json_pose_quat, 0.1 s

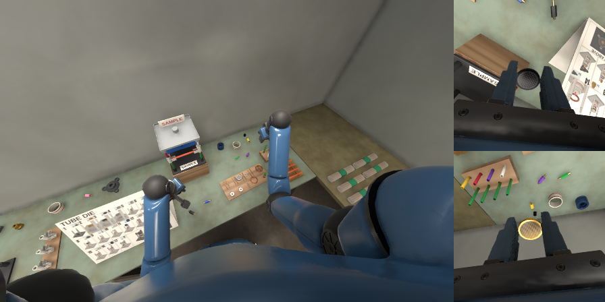R 568 -304 311, 38 -6 -92, -12 99 -12, 35. L 390 151 242, 28 -6 -96, -52 83 -20, 34. Base. Camera 103 -16 902, 58 -11 -81, -19 -98 0
{"right": {"position": [0.568, -0.304, 0.311], "rotation": [0.189, -0.072, 0.978, -0.046], "gripper": 0.035}, "left": {"position": [0.390, 0.151, 0.242], "rotation": [0.127, -0.282, 0.949, -0.067], "gripper": 0.034}, "base": [0.000, 0.000, 0.000]}

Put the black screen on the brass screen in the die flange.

{"right": {"position": [0.568, -0.302, 0.312], "rotation": [0.189, -0.073, 0.978, -0.047], "gripper": 0.024}, "left": {"position": [0.389, 0.153, 0.242], "rotation": [0.127, -0.283, 0.948, -0.067], "gripper": 0.023}, "base": [-0.012, 0.026, 0.000]}
